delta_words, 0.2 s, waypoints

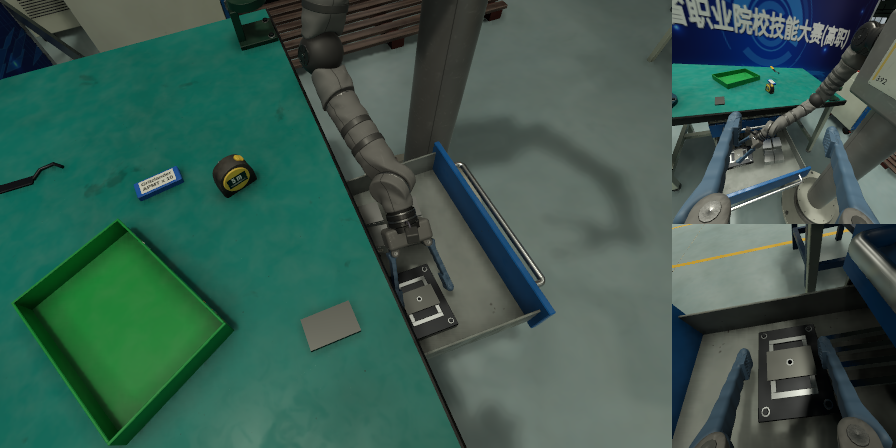R 130 781 283, 25 64 -73, -95 0 -32, 101. L 421 255 464, -95 30 9, 10 0 100, 124. Camera 1351, -7 85 51, 100 8 0

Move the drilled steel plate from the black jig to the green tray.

R left 6 down 18 near 6 tipaway 0 L right 0
